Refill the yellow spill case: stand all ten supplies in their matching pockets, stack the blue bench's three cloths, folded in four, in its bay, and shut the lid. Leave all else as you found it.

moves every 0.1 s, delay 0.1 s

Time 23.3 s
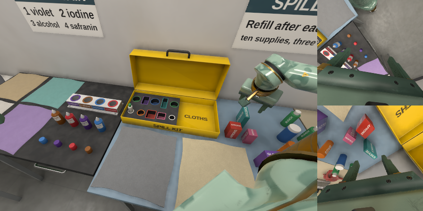C546 R598604349527592528428500570066e627543277 L394566292501600500415501447110e375525223 E469546

R548502489500508499500e505502468
R548501488500508499500e503502470
R548501488501508499500e502501471
R548502488501508499500e501501474
R548501489501508499500e500501478
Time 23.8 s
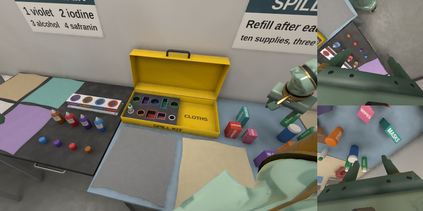C546 R626605343532592524440500580066e629544262 L394566292501600500415501447110e375525223 E469546

R548502489501508499500e500496482
R548501489500507499500e500491485
R548501488500507499500e499496489
R546502488501507499500
R541506491501506499500
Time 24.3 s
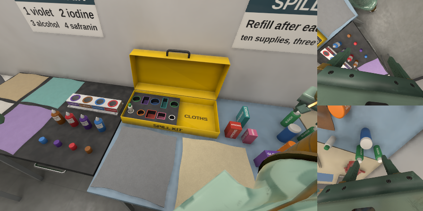C546 R649605337536591521450500587066e629542254 L395565291501600500415501447110e376524223 E469546

R534510493501505499500
R526514495
R520515496500502499500
R514514498e500510504
R510512499500500500500e500509503
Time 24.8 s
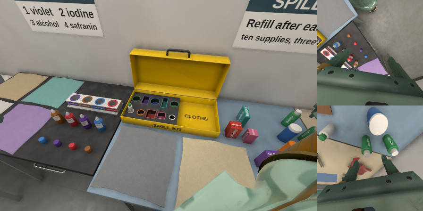C546 R663612335538591519455500589066e629546255 L395565291501600500415501447110e376525223 E469546

R505507499e500505502
hold
hold
hold
R500504498500500500494
